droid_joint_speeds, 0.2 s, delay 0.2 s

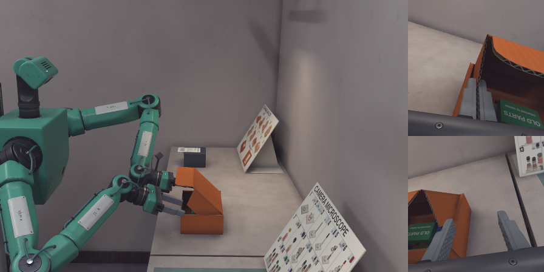R joints 34 54 -37 132 17 -65 59, 607 -243 130, 92 16 -37, 12 -99 -12, 60. L joints 102 14 -124 114 13 -92 130, 644 33 104, 98 5 -19, 7 -99 10, 2. Torso joints 477. Base. Camera 637 -1675 757, 3 97 -26, 100 -3 2

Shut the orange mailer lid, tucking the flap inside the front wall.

[0.84, -0.29, -0.26, -1.23, 2.11, -0.19, -1.71, 0.02, 0.00, 0.00, 0.00, 0.00, 0.00, 0.00, 0.00, 1.00, 0.000, 0.000, 0.000, 0.00]
